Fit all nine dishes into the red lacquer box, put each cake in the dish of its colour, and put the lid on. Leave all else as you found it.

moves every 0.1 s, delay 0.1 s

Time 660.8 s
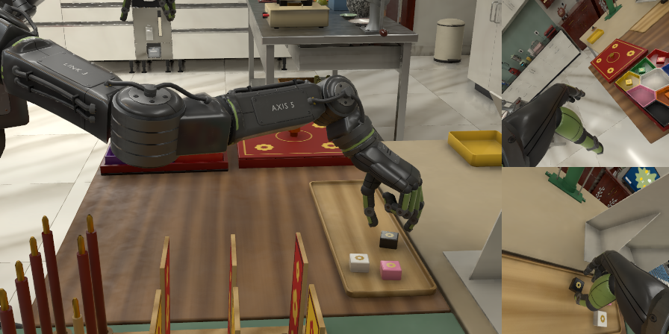C522 R556614472500600500597500474025t515519624i515574625m506543574r490540566l479539559e466562438 L433557648500600501400500503096t515512623i521394624m504394625r487393622l472396602e347551653

R499514500t500505500i500495500
R499510500
R498506500t500505500
Rt500504500i500496500
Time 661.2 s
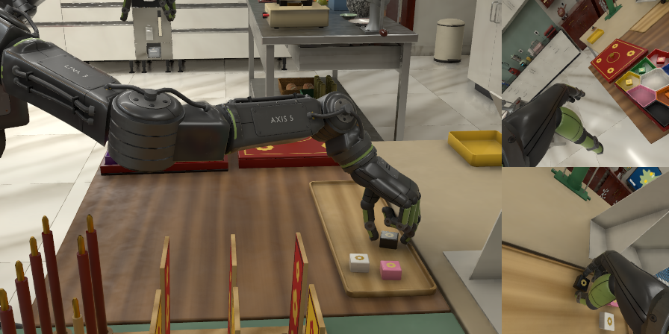C522 R556619472500600500597500475018t515524624i515570625m506543574r490540566l479539559e466563439 L433557648500600501400500503096t515512623i521394624m504394625r487393622l472396602e347551653

R499499500500499500500t500503500i500496500
Rt500503500i500495500
Rt500504500i500495500
Rt500501500i500499500
Rt500503499i500496499m500500498r500500498l500500499
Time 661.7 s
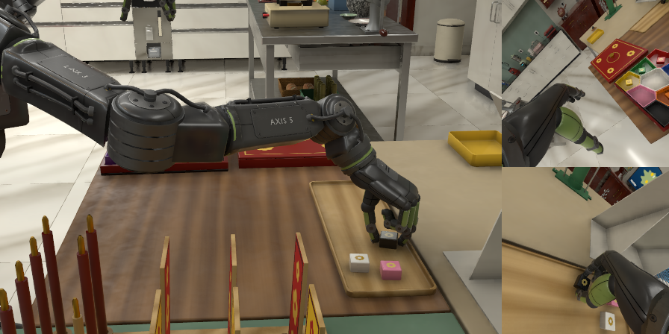C522 R556620472499600500597501476014t515526625i515567626m506543574r490540566l479539559e466563439 L433557648500600501400500503096t515512623i521394624m504394625r487393622l472396602e347551653

Rm501500497r500500497l500500497
Rt500506499i500494499
Rm500500497r500500497
Rm500500497r500501498l501501498
R499498501
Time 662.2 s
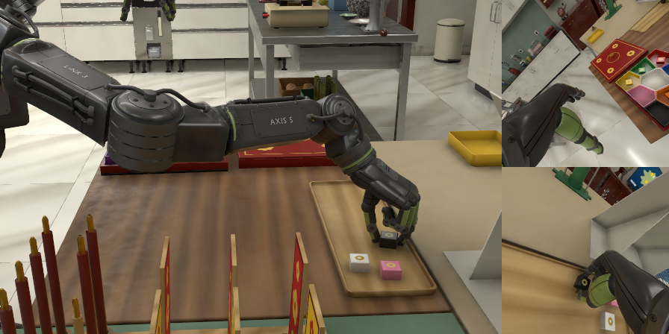C522 R556620472500600500597501476013t515527624i515566626m506543570r490540562l479539556e466563439 L433557648500600501400500503096t515512623i521394624m504394625r487393622l472396602e347551653

hold
hold
hold
R498487501
R497474502
